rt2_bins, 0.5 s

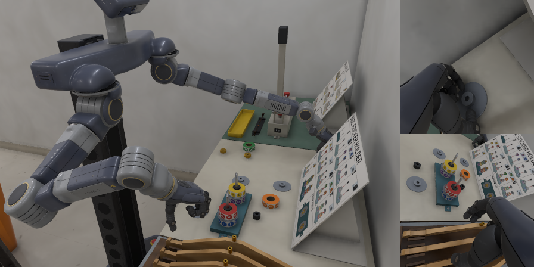R 381 -338 166, 0 0 -100, 56 83 0, 65, tips 15 6 125, 24 86 126, 6 87 126, -10 41 66, -22 39 59. L 741 318 -1, 1 0 -100, -100 -8 -1, 23, tips 17 -21 107, 16 -73 107, 6 -44 74, -10 -40 66, -22 -39 60. Base. Camera 637 -875 697, -32 83 -45, 94 34 -5

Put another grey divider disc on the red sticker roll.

0 128 128 128 128 128 128 81 128 128 128 128 128 128 128 128 128 128 128 128 128 128 128 128 128 128 128 128 128 218 128 123 128 129 135 127 128 128 128 128 128 128 128 128 128 128 128 128
